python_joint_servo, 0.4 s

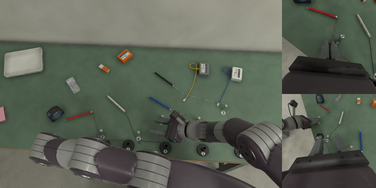R joints -47 17 80 64 -54 -43 -162, 274 227 1009, 0 82 -58, 100 0 0, 40. L joints 95 86 16 120 -38 -84 149, 173 467 871, 56 56 -61, 70 -71 0, 9. Torso joints 866. Camera -10 176 1922, 40 15 -90, 33 -94 -2
right.servo_j([-0.826, 0.303, 1.405, 1.125, -0.949, -0.751, -2.829])
right.gripper.move(0.040)
left.servo_j([1.656, 1.507, 0.276, 2.088, -0.659, -1.460, 2.594])
left.gripper.move(0.009)
torso.move(0.866)

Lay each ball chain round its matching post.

left.servo_j([1.653, 1.492, 0.279, 2.104, -0.654, -1.460, 2.594])
